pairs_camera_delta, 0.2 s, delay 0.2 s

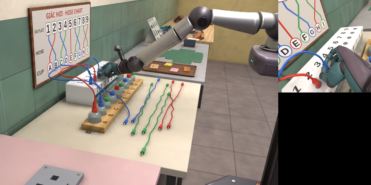R -213 -92 1473, -87 47 12, -8 -39 91, 1, tips 19 35 106, 18 58 108, 7 45 63, -11 43 55, -23 42 51. Base. Camera 566, 6 -93 -35

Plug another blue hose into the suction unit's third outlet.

position x=+3 y=+11 z=+2 rotation rx=+2.3 ry=+0.3 rz=-1.9 grip=-1 thumb thumb_x=+2 thumb_y=+19 thumb_z=-12 index index_x=+5 index_y=-20 index_z=-14 middle middle_x=+0 middle_y=+0 middle_z=+0 ring ring_x=+1 ring_y=+0 ring_z=+0 little little_x=+0 little_y=+0 little_z=+0 | base forward=+0 left=+0 turn_left=+0.0
